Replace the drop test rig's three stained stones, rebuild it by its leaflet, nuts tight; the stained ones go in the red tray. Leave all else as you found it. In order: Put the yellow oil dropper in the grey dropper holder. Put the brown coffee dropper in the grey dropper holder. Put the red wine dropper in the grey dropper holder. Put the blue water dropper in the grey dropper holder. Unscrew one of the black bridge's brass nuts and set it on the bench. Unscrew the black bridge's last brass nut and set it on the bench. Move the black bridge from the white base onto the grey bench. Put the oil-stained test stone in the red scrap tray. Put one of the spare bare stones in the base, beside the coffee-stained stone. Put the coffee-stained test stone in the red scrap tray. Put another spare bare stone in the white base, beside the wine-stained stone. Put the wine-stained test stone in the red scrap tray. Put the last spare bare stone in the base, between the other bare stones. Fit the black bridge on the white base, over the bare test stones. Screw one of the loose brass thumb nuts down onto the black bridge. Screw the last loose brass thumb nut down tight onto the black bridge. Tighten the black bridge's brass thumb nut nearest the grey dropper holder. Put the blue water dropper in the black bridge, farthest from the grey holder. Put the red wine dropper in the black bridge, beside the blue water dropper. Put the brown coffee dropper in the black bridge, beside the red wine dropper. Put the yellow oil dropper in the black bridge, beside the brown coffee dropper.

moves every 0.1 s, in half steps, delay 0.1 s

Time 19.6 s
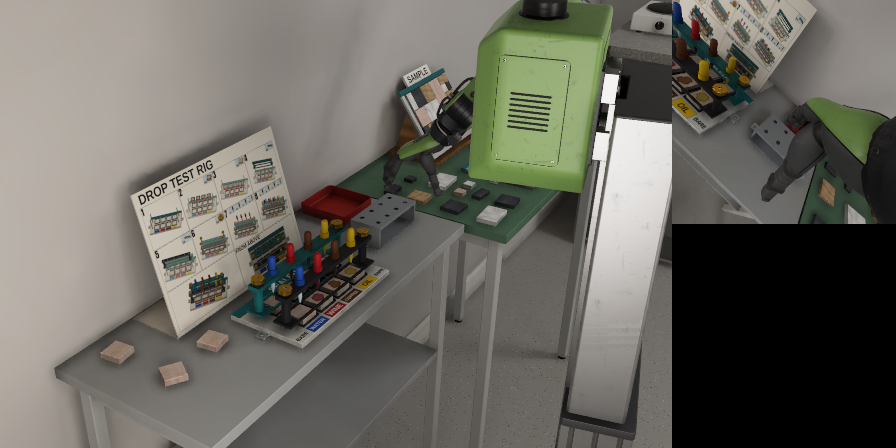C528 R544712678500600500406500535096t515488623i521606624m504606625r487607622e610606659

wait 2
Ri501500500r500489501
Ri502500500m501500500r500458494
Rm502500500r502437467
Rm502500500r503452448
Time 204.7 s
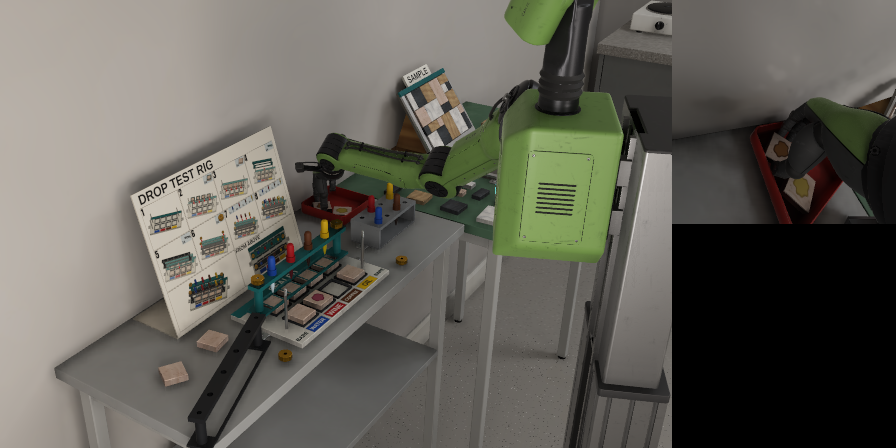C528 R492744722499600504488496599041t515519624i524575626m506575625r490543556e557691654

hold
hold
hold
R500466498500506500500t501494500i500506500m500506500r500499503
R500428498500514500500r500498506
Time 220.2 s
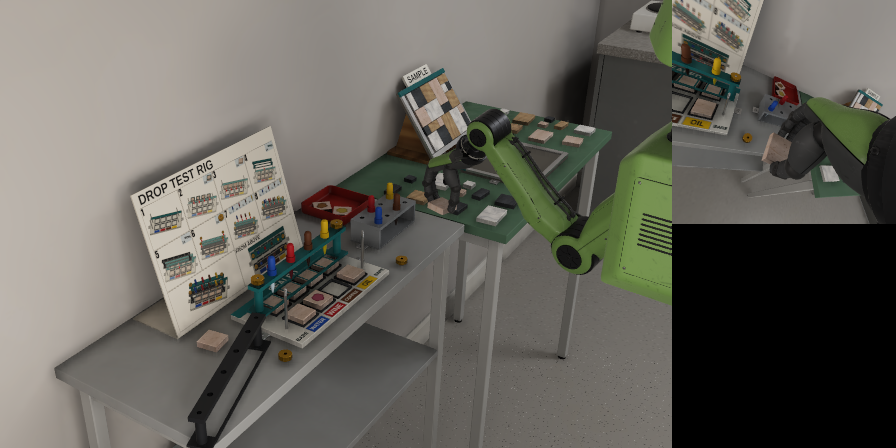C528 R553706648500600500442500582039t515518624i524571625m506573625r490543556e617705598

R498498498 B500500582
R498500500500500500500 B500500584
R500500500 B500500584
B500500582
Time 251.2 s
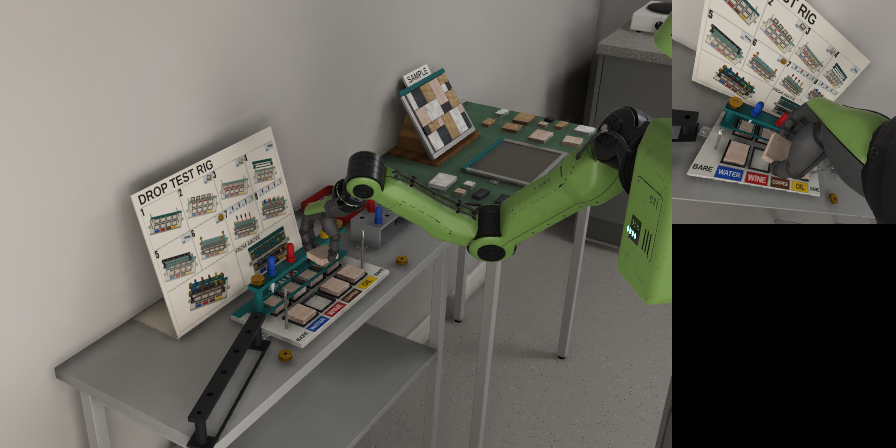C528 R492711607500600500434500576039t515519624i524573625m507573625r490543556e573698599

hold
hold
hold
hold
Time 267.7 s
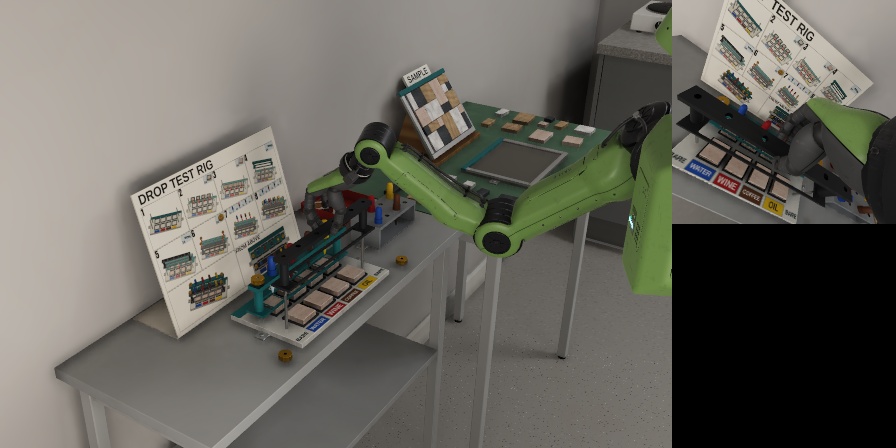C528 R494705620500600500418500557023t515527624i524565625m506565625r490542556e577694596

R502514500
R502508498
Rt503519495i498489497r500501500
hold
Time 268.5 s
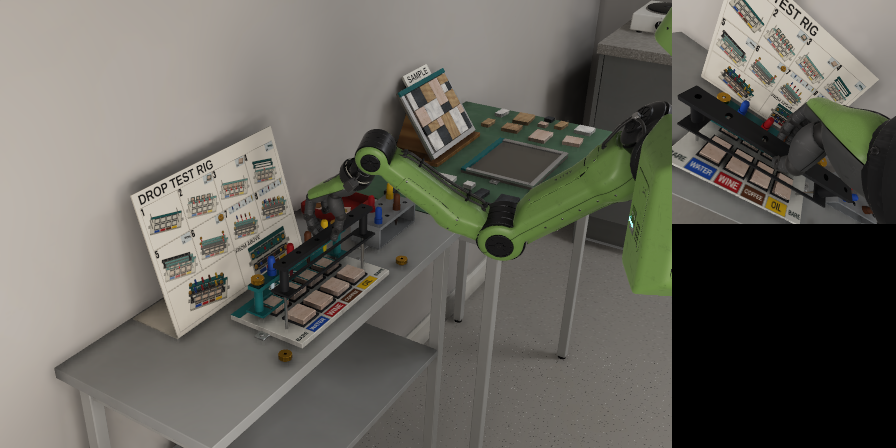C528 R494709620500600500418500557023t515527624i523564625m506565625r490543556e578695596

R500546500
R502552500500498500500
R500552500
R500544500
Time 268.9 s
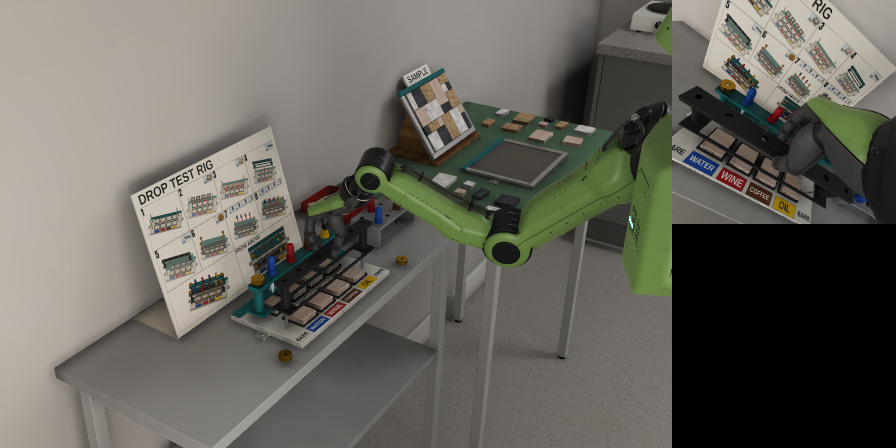C528 R494719620500600500417500556023t516527624i523565625m506564625r490543556e581699595

R500532498
R500516498
hold
hold
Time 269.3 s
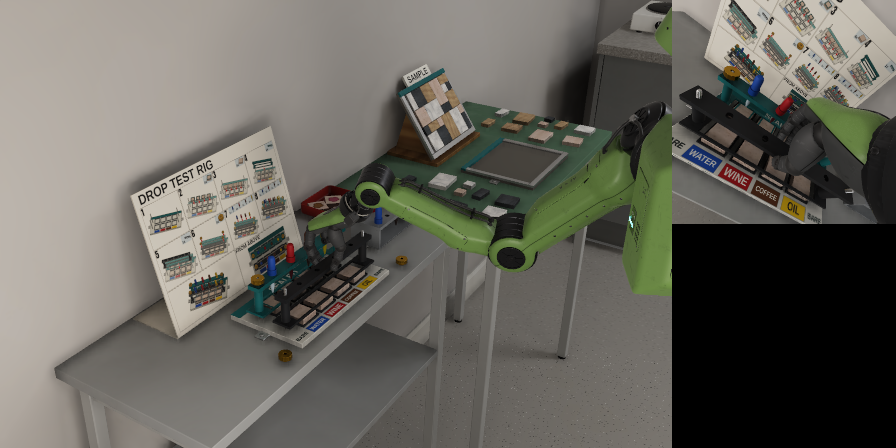C528 R494726620500600500417500555023t516527624i523564625m506564625r490543556e583700594

Rt501515496i499492498m500493497
Rt500505499i500497499m500498499
Rt500499500i500501500m500501500
Rt500498500i500502500m500502500
Rt500497500i500503500m500503500
Rt500496500i500504500m500504500
Rt500494500i500507500m500507500r500498504
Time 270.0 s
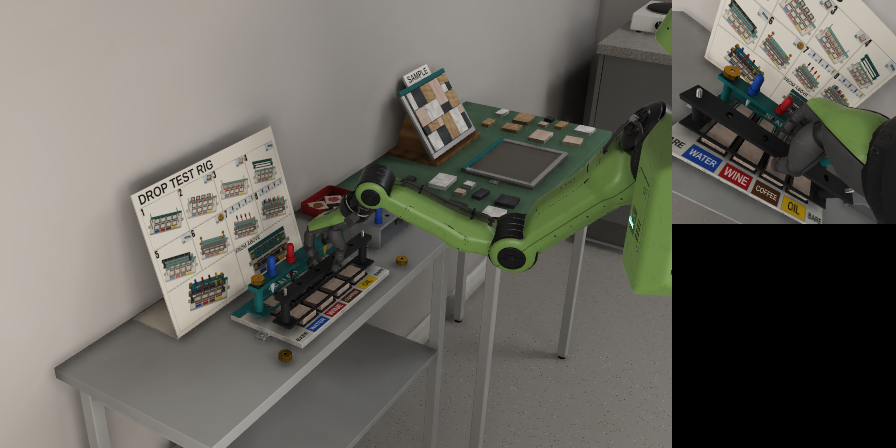C528 R494726620500600500417500555028t516524624i523567626m506567625r490543556e583700594

Rt500496500m500506500r500499505
Rr500499505
Rr500499506
hold
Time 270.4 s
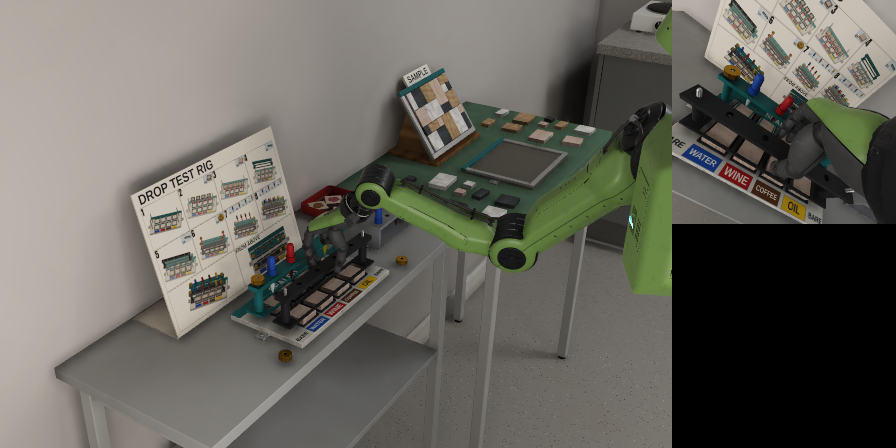C528 R494726620500600500417500555040t515519624i523574626m506574625r490542560e583701594

Rr500499504
hold
hold
R500468500
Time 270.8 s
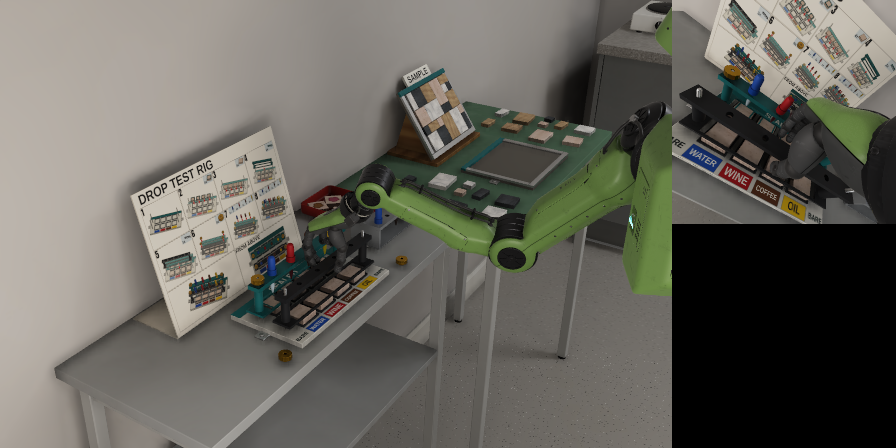C528 R494726620500600500417500555041t515519624i523574626m506574625r490540566e583701594

R502438498
R500422498500502500500
R500432500500502500500
R500458500
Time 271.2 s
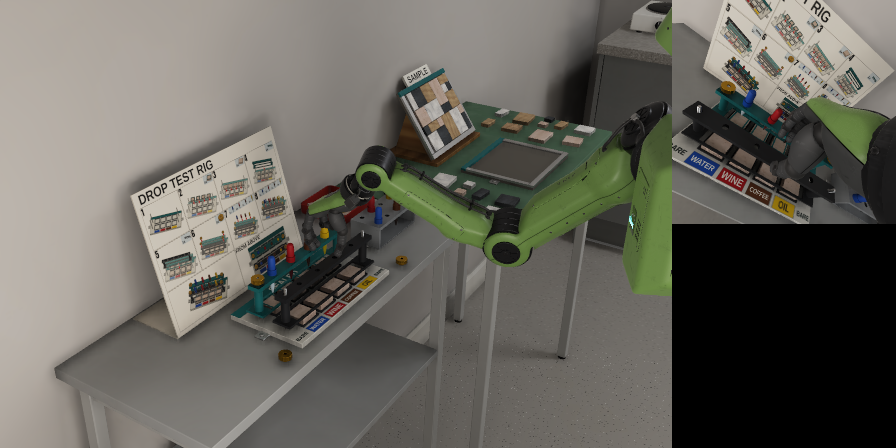C528 R494714620500600500417500556041t515519624i523574626m506574625r490540566e581698595

R500484500
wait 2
Ri500502500m500499500
Rt500493501i499509501m499491497
Rt500482501i496520501m499478480
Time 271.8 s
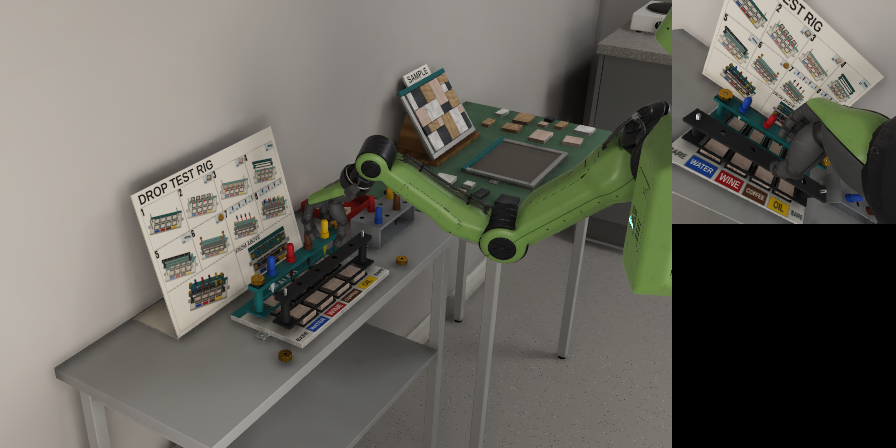C528 R494711620500600500417500556041t515519624i523575626m506574625r490540566e579696596

Rt500474499i495525499m500472461
Rt500477498i494520497m501482457
hold
hold
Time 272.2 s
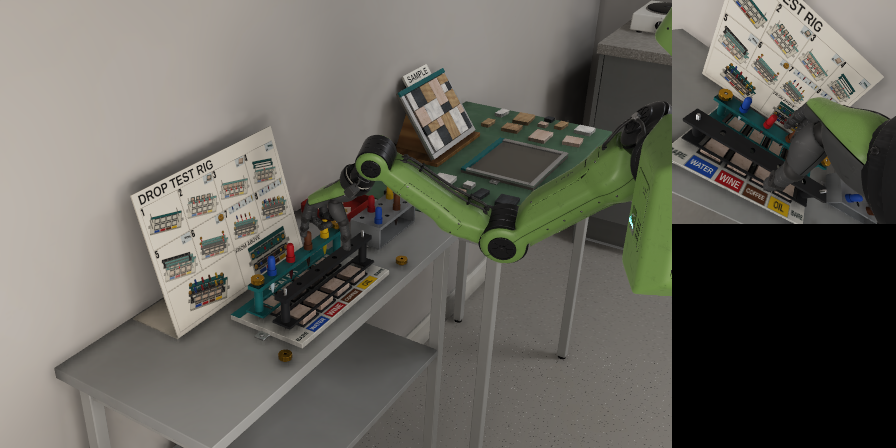C528 R494711620500600500417500556065t515493624i518602625m506544586r490540566e579696596

Ri499501499m500500497
hold
R510492507500504500500t500512501i499493501
R523476519500512500500t500516501i500488500
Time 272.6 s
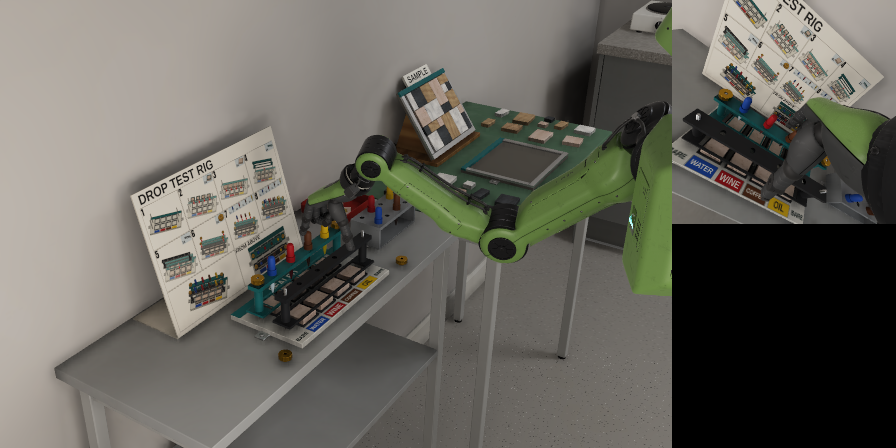C528 R494711620500600500417500556070t515488623i516602625m506544575r490540566e579696596

R542480538500522500500t500514501i500491500
R561504554500530500500t500512500i500494499
R571530560500536500500t500513500i500491499
R573536562500536500500t500512500i500490500
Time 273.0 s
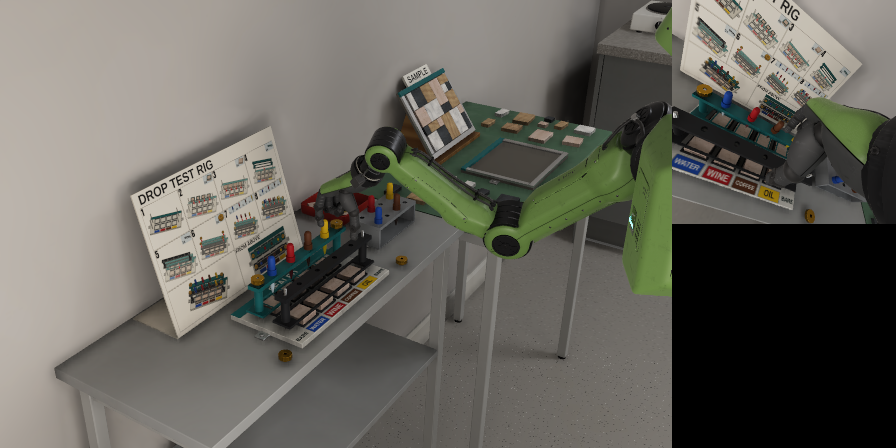C528 R502709627500600500426500567046t515506625i515590626m506544574r490540566e584697601

R569536560500536498500t500510500i500489500
R567534558500536498500t499500500i500498500
R563532556500538500500t500506499i500492499m500500498r500500498
R563532554500538500500t500502500i500495500m500499500r501500500
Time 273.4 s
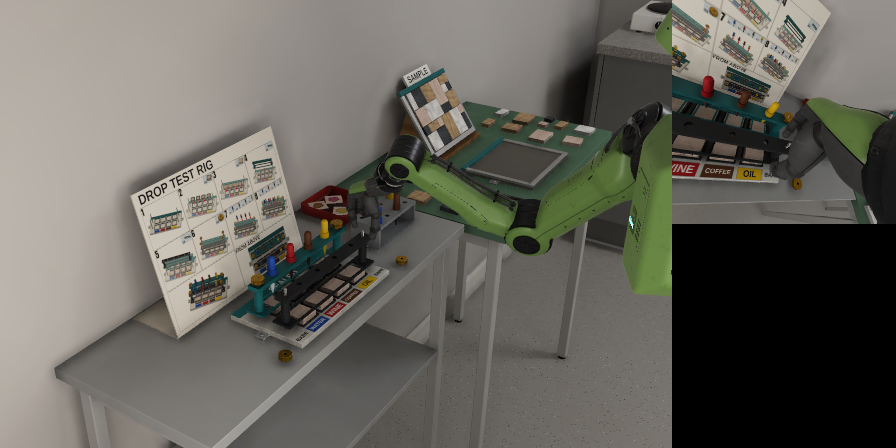C528 R516716639500600500445500584028t515518625i515578626m506544574r490540566e596700609

R561530552500536498500t501500500i500499500r500500501
R557528549500536498500t501507499i501492499m500500499r500500499
R553536547500536500500t499500500i500499500m500501500r499500500
R551552545500532500500t500507499i500493499m500500499r500500499
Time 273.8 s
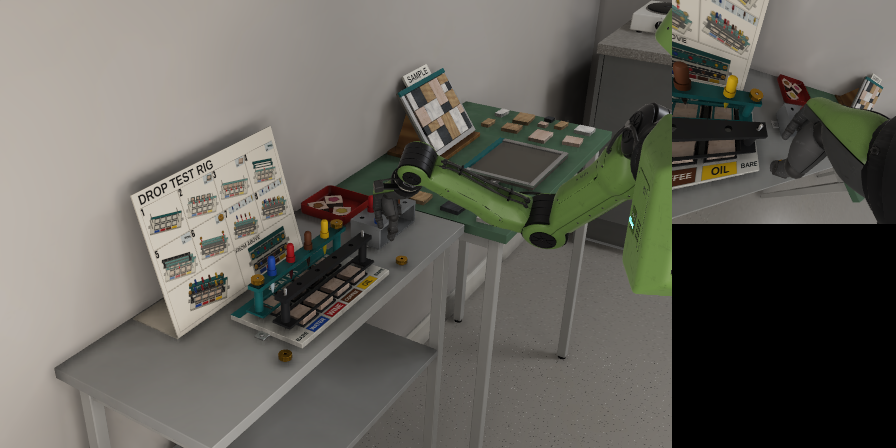C528 R528722649500600500469500595022t516521624i516573625m506543574r490540566e605700615

R544566537500522498500t499497500i499503500m500500501r500500501
R527570522500506500500
R514554509
R504526502500496500500
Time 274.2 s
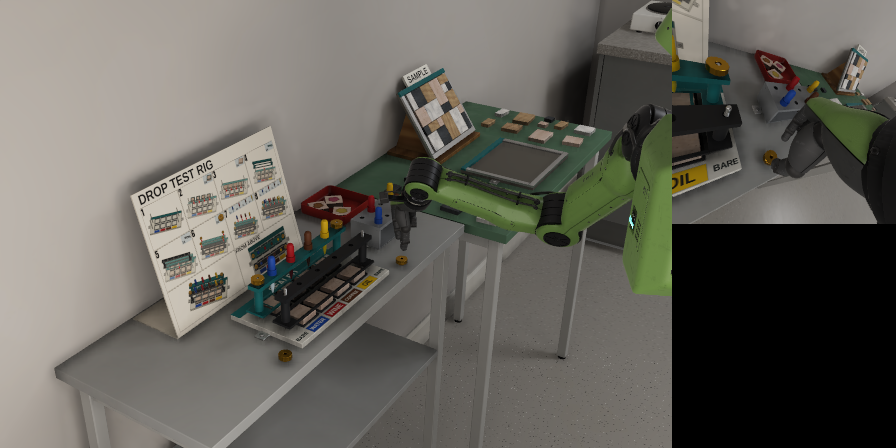C528 R536735657500600500484500599021t515522624i515572625m506543574r490540566e612701617

R500506500
hold
hold
hold
R500514500500496500500
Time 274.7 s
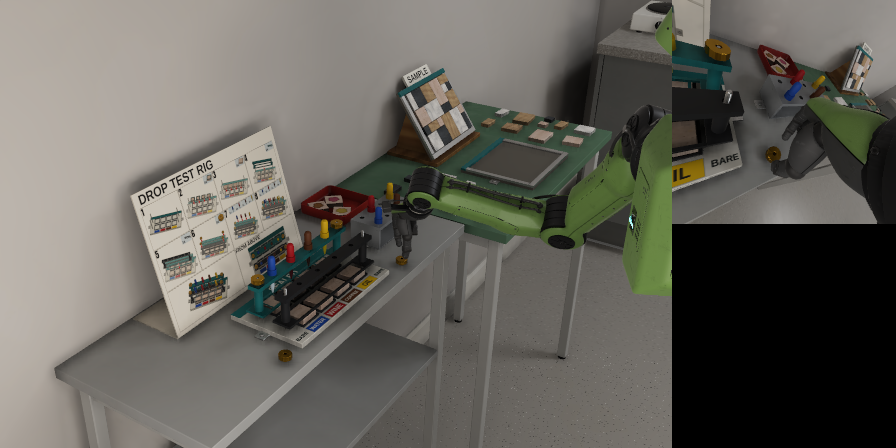C528 R537738657500600500482500598023t515520624i515573625m506544574r490540566e613702617

R500528498500492500500
R500536498500490500500
R498530498500492500500
R500520500500494500500
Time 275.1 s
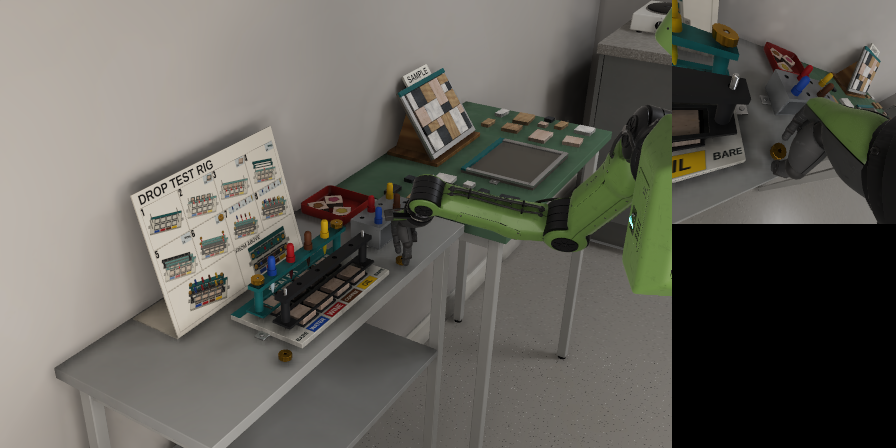C528 R537743657500600500477500597023t515520624i515573625m506544574r490540566e615703616

hold
hold
hold
Rt500504501i500496501
hold
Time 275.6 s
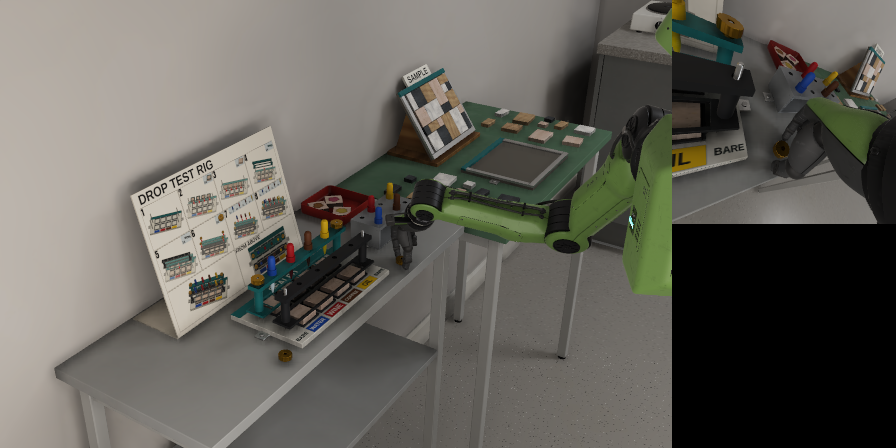C528 R537745657500600500476500597023t515520624i515573625m506544574r490540566e615704615

Rt500505500i500495500
Rt500506500i500493500
Rt500505500i500494500
Rt500505500i500494500
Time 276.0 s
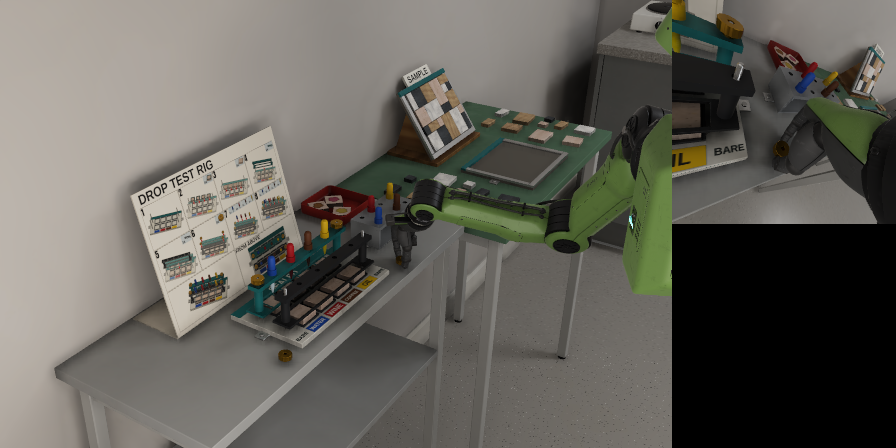C528 R537745657500600500476500597013t515527625i515567626m506544574r490540566e615704615

Rt500502499i500496499
Rt501506498i501492498m500500499r500500499
Rt501511497i502488496m500500497r500500497
Rt501513497
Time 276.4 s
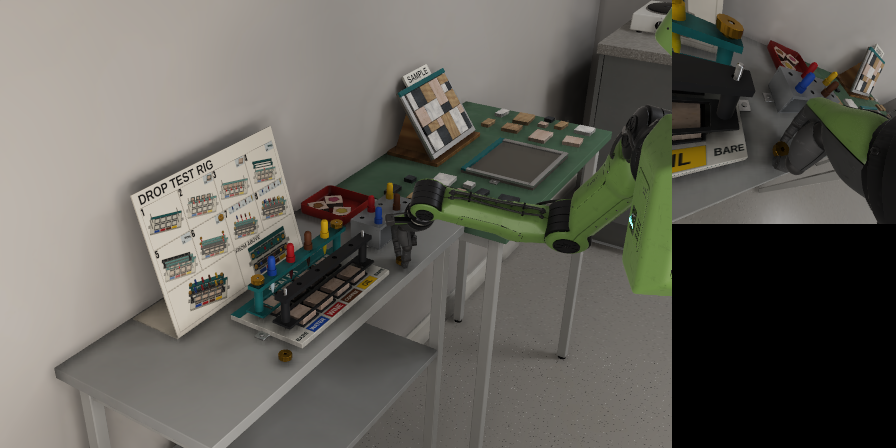C528 R537745657500600500476500597012t515527624i515565626m506544573r490540565e615704615

Rt501513497i502488497m500500497r500500497
Rm500500497r500500497
Rm500500497
Rm500500497r500500497
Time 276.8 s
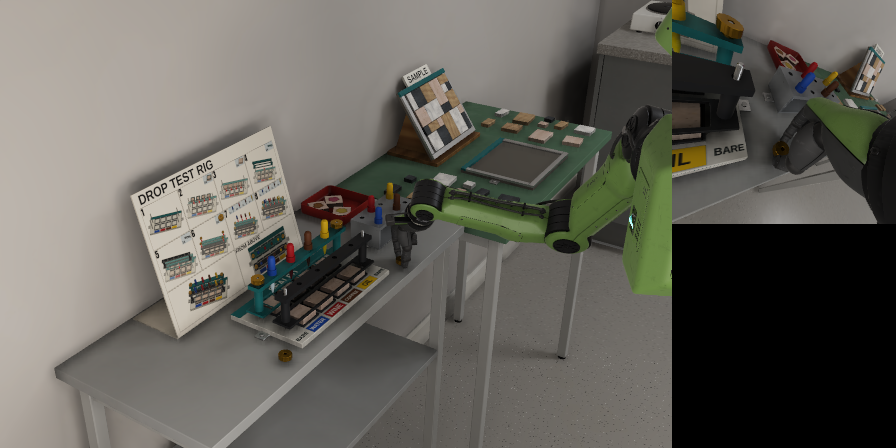C528 R537745657500600500476500597011t515528624i516564626m506544569r490540561e615704615

hold
R498480500500506500500i501488496m500500497r500501497
R498448500500512500500
R486420495m500500497r500501498
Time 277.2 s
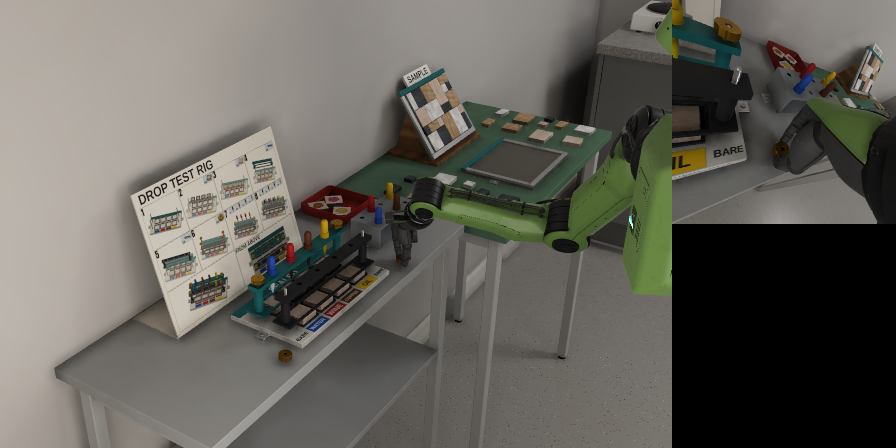C528 R536743657500600500478500598011t515528624i515564626m507544566r490541558e615703616

R465412486500496500500
R443410479500482500500
R429416474500472500500m500501499r500501499
R426420472500468500500
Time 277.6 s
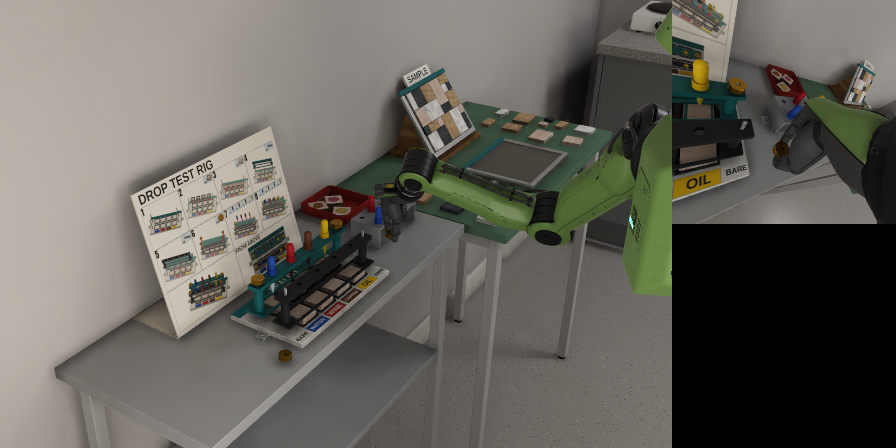C528 R528725654500600500473500596011t515528624i515564625m507544564r490542557e607700617

R424424472500468500500
R439454476500474500500
R465504486500484500500
R488534493500492500500
